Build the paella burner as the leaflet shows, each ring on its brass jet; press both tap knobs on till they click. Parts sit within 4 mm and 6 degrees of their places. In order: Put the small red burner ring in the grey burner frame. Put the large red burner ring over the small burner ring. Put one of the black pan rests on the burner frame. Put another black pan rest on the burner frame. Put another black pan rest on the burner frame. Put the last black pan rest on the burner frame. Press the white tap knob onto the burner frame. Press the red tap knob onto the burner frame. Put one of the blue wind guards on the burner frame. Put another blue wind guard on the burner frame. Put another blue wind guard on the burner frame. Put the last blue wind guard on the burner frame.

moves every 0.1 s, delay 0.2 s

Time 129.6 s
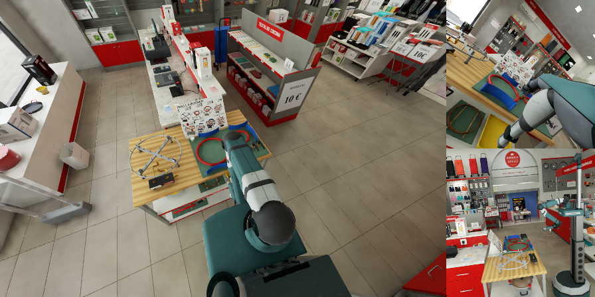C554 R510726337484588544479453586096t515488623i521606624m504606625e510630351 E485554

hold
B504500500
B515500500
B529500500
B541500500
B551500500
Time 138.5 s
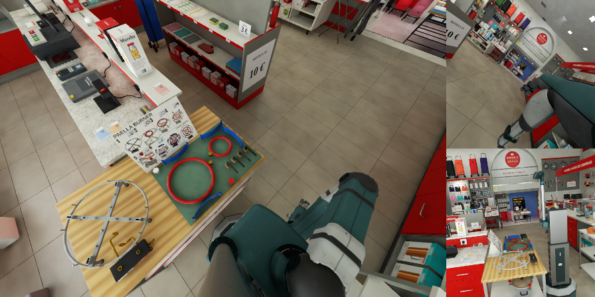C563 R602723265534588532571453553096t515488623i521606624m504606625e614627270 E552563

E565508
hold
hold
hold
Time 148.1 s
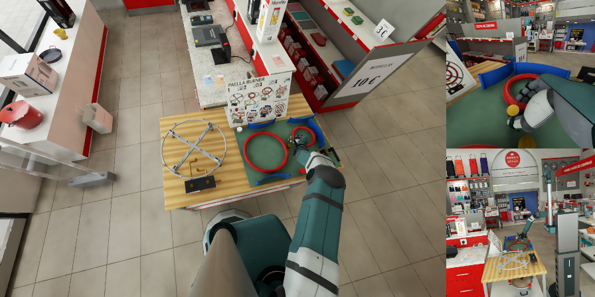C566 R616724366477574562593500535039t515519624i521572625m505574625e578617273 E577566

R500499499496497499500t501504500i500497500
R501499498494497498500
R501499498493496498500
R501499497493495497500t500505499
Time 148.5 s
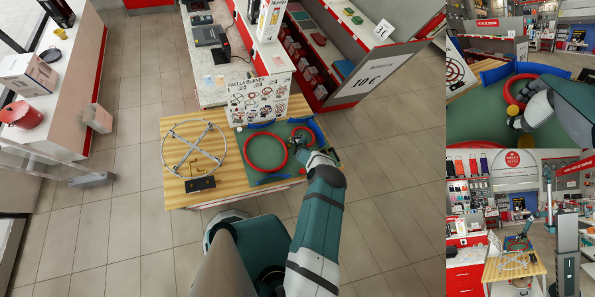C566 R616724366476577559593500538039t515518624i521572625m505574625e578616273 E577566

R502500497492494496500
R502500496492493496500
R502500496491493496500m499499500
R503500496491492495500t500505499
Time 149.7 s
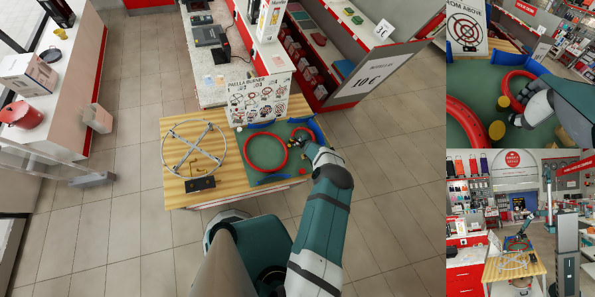C566 R619724359483597517573500569029t516525624i521569625m504570625e579612272 E577566

Rt500503500i500496500m500498500
Rt500503500i500496500m500498500
Rm500498500
Rt500503499i500496499m500497500
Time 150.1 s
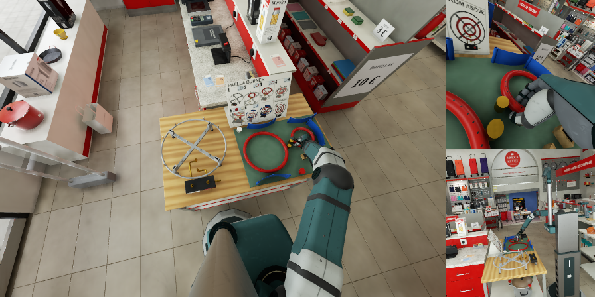C566 R620724359483597517573500569023t516529624i521567625m504568625e579612272 E577566

Rt500503499i500495499m500497500
Rt500506498i500494498m500497499
hold
Rt500507499i500493499m500498500
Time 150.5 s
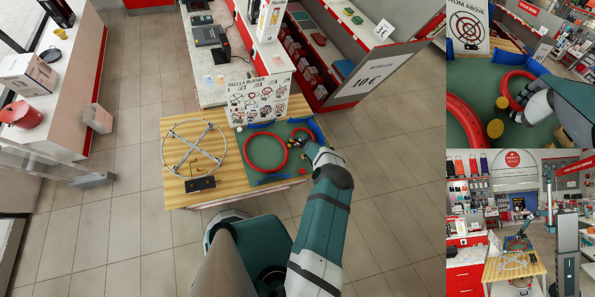C566 R620724359483597517573500569017t516531624i521564625m504564625e579612272 E577566

Rt500509498i499492499m500497500
Rt501511497i499490498m500497499
Rt501512496i499490497m500497499
Rt501514495i500488496m500495498
Rt501514496
R499500500
Rt501515495
Rt501518494i499487495m500495498
R499500500t501520493i499485495m500494498
Rt502521493
hold
R500500500499498499500i500484495m501493498
R500500499498496498500t501514495i500488496m501495498
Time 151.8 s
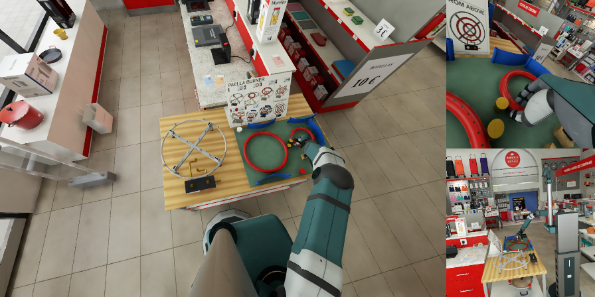C566 R619724359483597517573500569015t516532624i521563625m504563625e579612272 E577566

R501500498496493496500
R502499498495490494500t500517494i499486495m500495498
R503499497494489493500t500520493i499485495m500494498
R503500497494489493500t500521493
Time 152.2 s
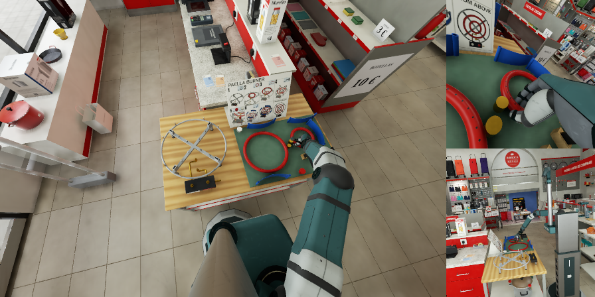C566 R620724358488599510566500575016t517531624i521563625m505562625e579612272 E577566

R503500498495489493500
R503500498495488492500t500521492
R504500498495488492500
R504500497496489493500
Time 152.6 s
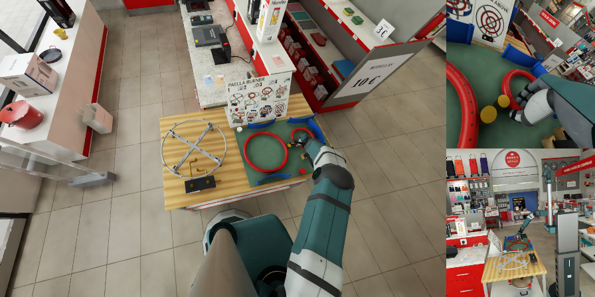C566 R622724357498600501552500586015t517532624i521563625m505561625e580612272 E577566

R504501497496489492500
R504501498496488492500
R504501498496488492500
R504502498497489491500
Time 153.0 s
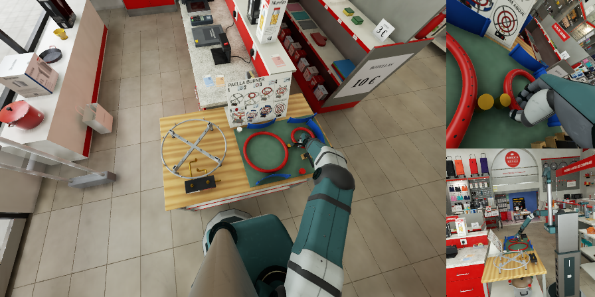C566 R624724356509600497538500592015t518532624i521563625m505561625e580612272 E577566

R504502498498489491500t498520493i500483494
R504502498497488491500
R505502498497488490500
R505503498498489490500
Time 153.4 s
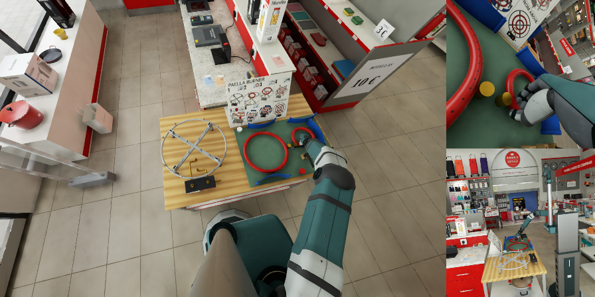C566 R627724355524597495520500598014t518532624i521563626m505559624e580612272 E577566

R504503499499490490500
R503503498499492492500
R502503499499494495500t498520492i499484494m500498499
hold
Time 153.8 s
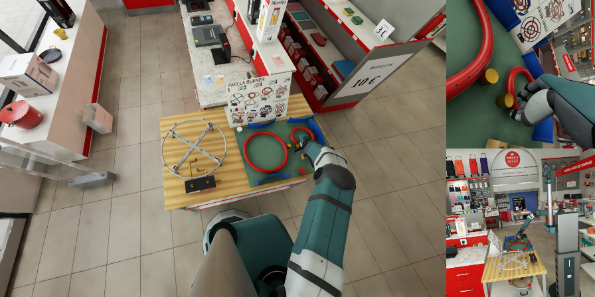C566 R629723355537593498506499600013t517532624i522563625m505559624e580612272 E577566

hold
R500503499500500500500
hold
hold
R500500500
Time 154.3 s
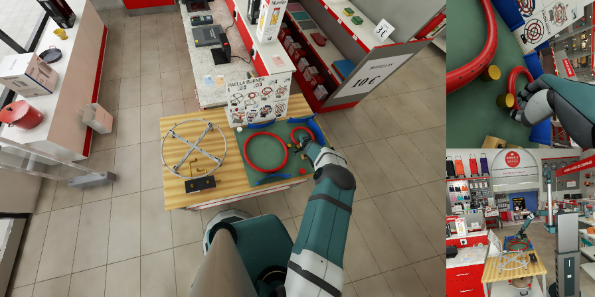C566 R629724355540592499503500600013t517533623i521563625m505559624e580612272 E577566

hold
hold
R500501500
R500500500
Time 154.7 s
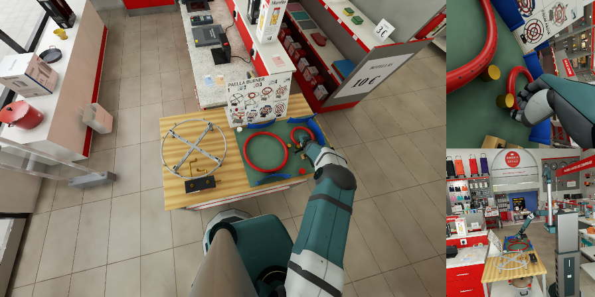C566 R629723354540592499503500600013t516533623i521563625m504559624e580611272 E577566

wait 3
Rt499513496i499488496m500499499
Rt500504499i500496499m500499500
Rt500499500i500501500m500501500
Rt500497500i500503500m500504500
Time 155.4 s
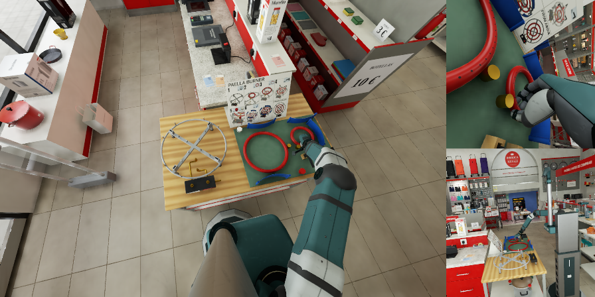C566 R629723354540592499503500600013t515533623i521564625m504559624e580611272 E577566

Rt500495500i500505500m500507500
Rt500482501i500517500m500517501
Ri500514500m500516501
Rt500489501i500508500
hold
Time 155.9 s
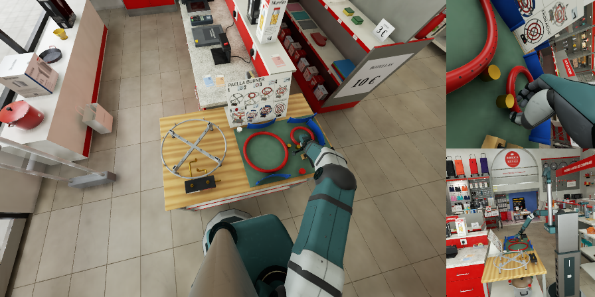C566 R629723354540592499503500600029t515526624i521572626m504568624e580611272 E577566

Rt500499500
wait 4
R500499500
R500495500
R500491499
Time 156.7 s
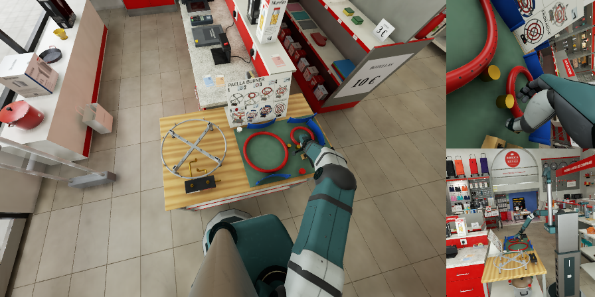C566 R629723354540592499503500600050t515514624i521580626m504579625e580611272 E577566

R500485499
R500481500500501501500
R498479500501505504500
R496482498502510509500
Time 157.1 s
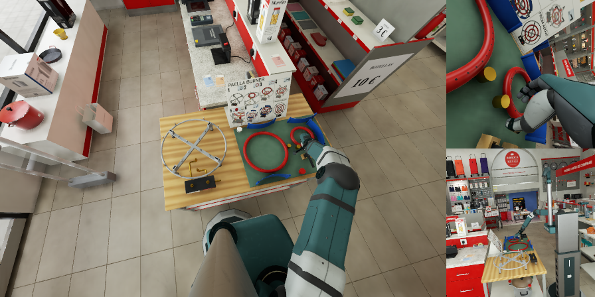C566 R629718354540592499503500600050t515514624i521580626m504579625e580605272 E577566

R494491498504516514500
R492499499505521518500
R492505499505523520500
R493506500505523518500
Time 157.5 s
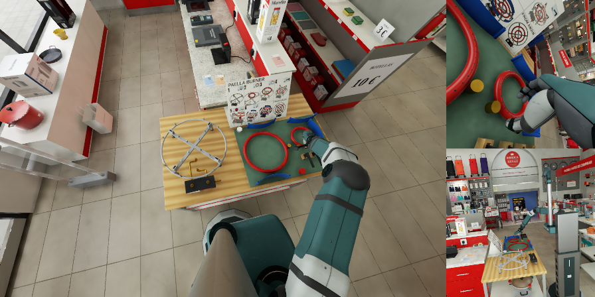C566 R627713354528596498518497598050t515514624i521580626m504579625e580601271 E577566

R495505499505519514500
R496503499503513510500
R498502500501507505500
hold
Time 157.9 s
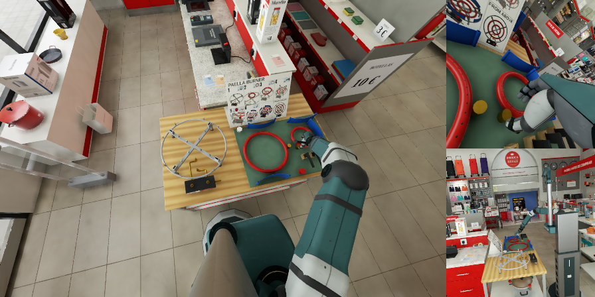C566 R623715354501600501549499587050t515514624i521580626m504579625e580602271 E577566

R500500500500500500500
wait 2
R500500499
R500503499500499499500
R501508499500497498500
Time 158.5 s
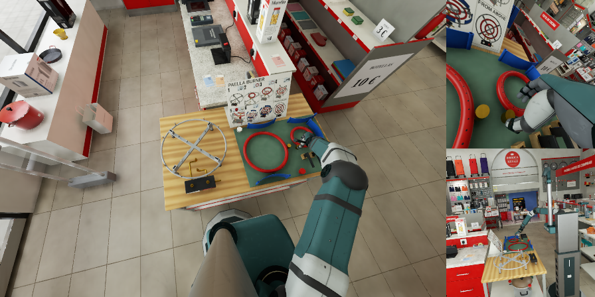C566 R622716354496600502554501584050t515514624i521580626m504579625e580602271 E577566

R501512500
R500514500
R500514500500500500500
R500513500
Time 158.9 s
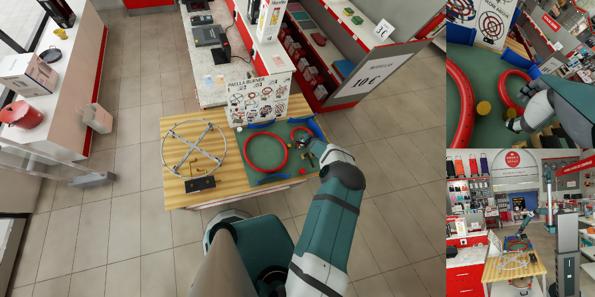C566 R622719354498600501552500585050t515514624i521580626m504579625e580605272 E577566

R500509499
R500505500
R500502500
hold
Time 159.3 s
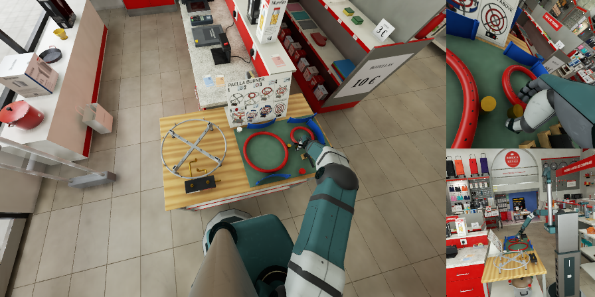C566 R622724354498600501552500585050t515514624i521580626m504579625e580610272 E577566

hold
Rt500505500i500495500m500496500
hold
Rt500505500i500494499m500499500
Rt500499500i500498500
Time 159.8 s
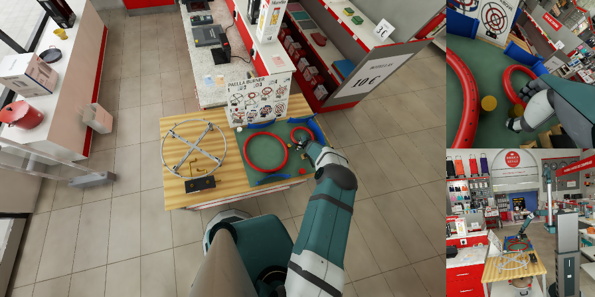C566 R622725354498600501552500585046t515517624i521577626m504578625e580611272 E577566

Rt501513498i499490498m500496499
Rt502527493i499482496m500490498
Rt503537488i499475493m500487497
hold
Rt503536487i499474492m500487496
hold
Rt502533489i500476493m500488497
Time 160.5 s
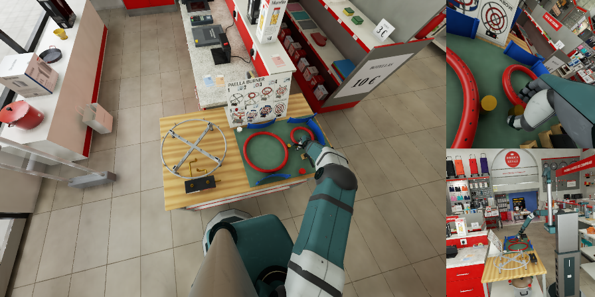C566 R622725354498600501552500585039t516520624i521574625m504575625e580611272 E577566

Rt501526493i501481496m500490498
Rt501525493
Rt501529491i499479494m500489497
R500499500t502535488i499476493m500487496
R499494500t502536487i499475492
R499487500t501530491i500479494m501489497
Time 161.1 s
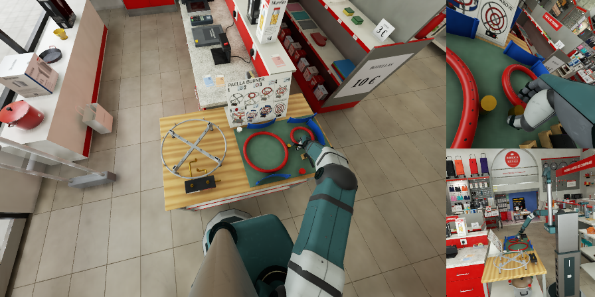C566 R623725354498600501552500585039t516520624i521574626m504576625e580611272 E577566

R500480500t501525493i500482496m501490498
R498477501t502529491i500480495m500489497
R489474503500498500500t504533490i499477494m500487496
R477476505500496500500t504536487i499475492m500485495
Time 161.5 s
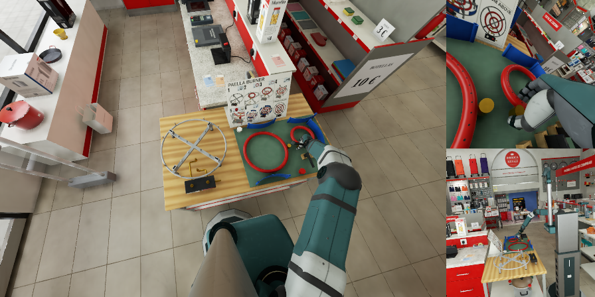C566 R622719353498600501552500585039t514521624i521574626m505576626e580604271 E577566

R467482508501494499500
R461489508501494499500
R458491508500493500500t505536487
R457492507500493500500
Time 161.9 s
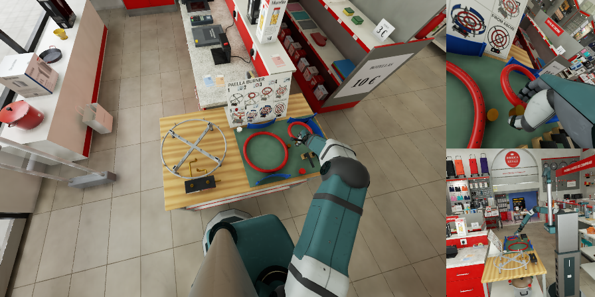C566 R614711356498600501547500588039t514521624i522573626m505576626e576596272 E577566

R456492506501493500500
R456492504501493500500
R456492502500493500500
R456492502501493500500
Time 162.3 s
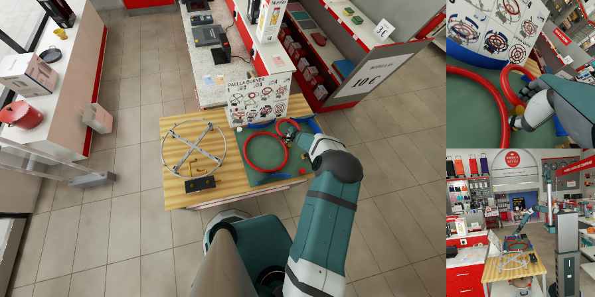C566 R595708358498600500538500593038t514521624i522573626m505576626e567590275 E577566

R456493501501493500500
R456492500500493500500t506535487m499485495
R456492498500493500500
R456491497501493500500
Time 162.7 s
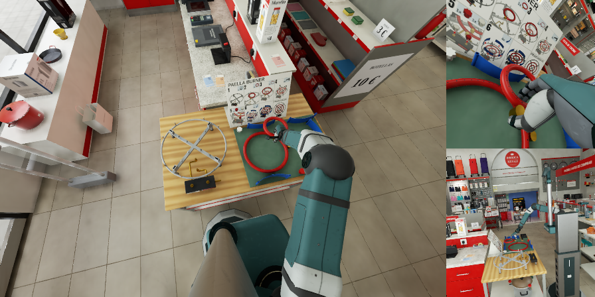C566 R576705359498600500528500596038t514521624i522573626m505576626e559585276 E577566

R456492495501493500500
R456492494501493500500
R456492492500493500500
R457491491500493500500
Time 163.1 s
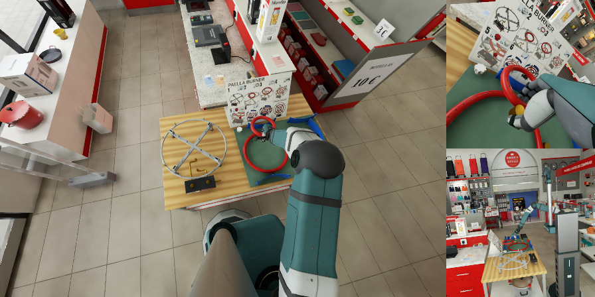C566 R558702358498600500517500599038t516521624i522573625m504576625e550579276 E577566

R457491490501492500500
R457492489501492500500
R457492488500493500500
R458491487500493500500
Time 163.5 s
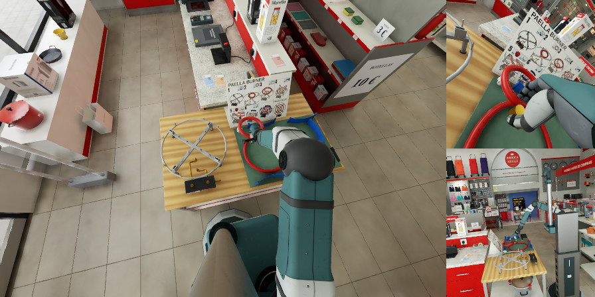C566 R537699354499600500504500600038t516521624i521573625m504576625e538573274 E577566

R458491485501492500500
R459491483501492500500t502535488
R460492482501492500500
R460492481501492500500
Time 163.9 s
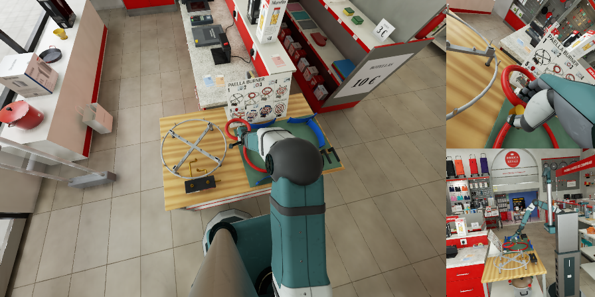C566 R521696348499600499494501600038t517521624i521573625m504576625e532570271 E577566

R462494480500493501500
R466498481500494501500
R477505487501495500500
R489510495
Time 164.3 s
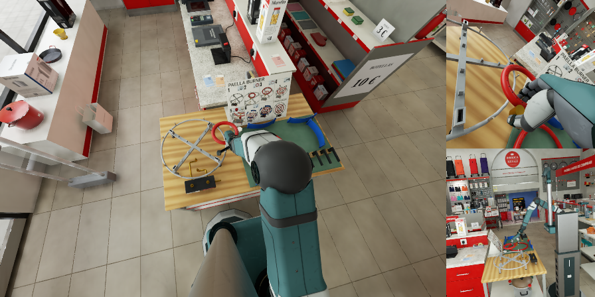C566 R505693340499600499482501598038t516521624i521573625m504576625e524565268 E577566

R497508499
hold
hold
R499498499501500501500
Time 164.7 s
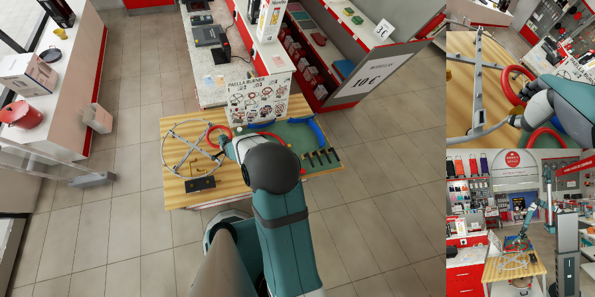C566 R499696337499600499477501597038t515521624i521573625m504576625e520567268 E577566

B499500500
B493500500
B481500500
R498499499501500500500 B467500500
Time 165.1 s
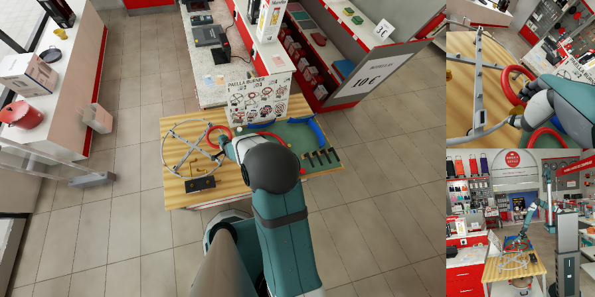C566 R498696337498600499478500597038t515521624i521573625m504576625e519567268 E577566

B455500500
B446500500
B442500500
B440500500
